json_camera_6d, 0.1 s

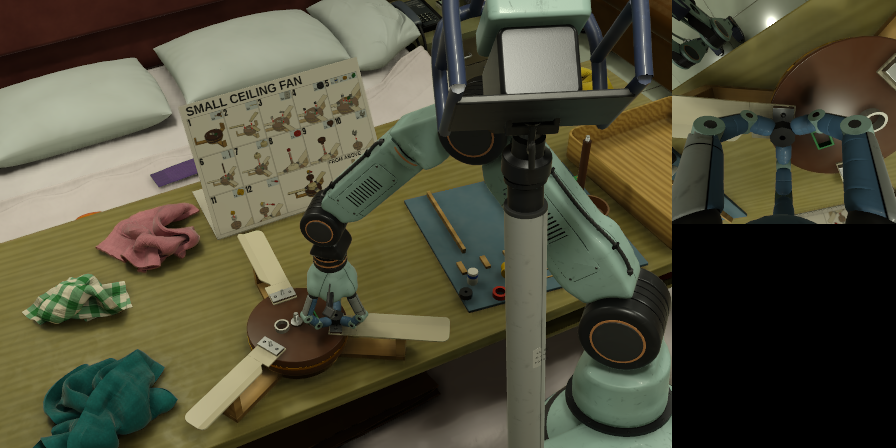R 0 180 1652, 6 76 65, -84 -31 44, 20, tips 0 -19 131, 16 7 132, -15 8 131. Base. Camera 1290, -6 -76 -65
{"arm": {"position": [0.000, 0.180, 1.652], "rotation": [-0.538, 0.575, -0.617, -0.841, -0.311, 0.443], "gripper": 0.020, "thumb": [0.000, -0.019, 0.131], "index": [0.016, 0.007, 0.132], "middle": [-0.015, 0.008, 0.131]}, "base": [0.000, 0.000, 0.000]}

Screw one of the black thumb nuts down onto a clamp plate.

{"arm": {"position": [0.000, 0.180, 1.653], "rotation": [-0.871, 0.359, -0.336, -0.488, -0.544, 0.683], "gripper": 0.005, "thumb": [0.000, -0.013, 0.128], "index": [0.009, 0.003, 0.128], "middle": [-0.011, 0.002, 0.128]}, "base": [0.000, 0.000, 0.000]}
